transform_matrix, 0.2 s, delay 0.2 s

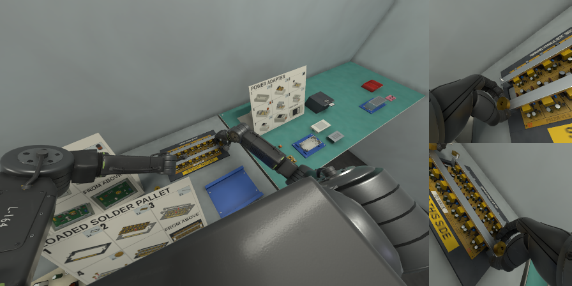R 508 -237 846, 0 -2 -100, 93 36 -1, 33, tips 12 17 104, 20 62 105, 5 63 105, -8 34 53, -18 33 47. L 493 61 848, -1 1 -100, -94 -35 1, 20, tips 13 -24 104, 20 -56 105, 5 -56 104, -8 -33 49, -18 -33 45. Base. Camera 120 -29 1499, 52 -23 -83, -40 -92 0
right matrix: -0.364 0.931 -0.004 0.508 0.931 0.364 -0.018 -0.237 -0.015 -0.011 -1.000 0.846; gripper: 0.033; thumb: 0.012 0.017 0.104; index: 0.020 0.062 0.105; middle: 0.005 0.063 0.105; ring: -0.008 0.034 0.053; little: -0.018 0.033 0.047
left matrix: 0.346 -0.938 -0.010 0.493 -0.938 -0.346 0.006 0.061 -0.009 0.007 -1.000 0.848; gripper: 0.020; thumb: 0.013 -0.024 0.104; index: 0.020 -0.056 0.105; middle: 0.005 -0.056 0.104; ring: -0.008 -0.033 0.049; little: -0.018 -0.033 0.045
base: 0.000 0.000 0.000

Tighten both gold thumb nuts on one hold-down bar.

right matrix: -0.967 0.254 0.004 0.510 0.254 0.967 0.001 -0.242 -0.003 0.002 -1.000 0.848; gripper: 0.034; ring: -0.008 0.033 0.055; little: -0.017 0.033 0.050
left matrix: -0.621 -0.784 -0.002 0.492 -0.784 0.621 -0.002 0.062 0.003 0.001 -1.000 0.848; gripper: 0.005; thumb: 0.014 -0.034 0.101; index: 0.019 -0.050 0.104; middle: 0.005 -0.051 0.103; ring: -0.008 -0.034 0.049; little: -0.018 -0.034 0.043
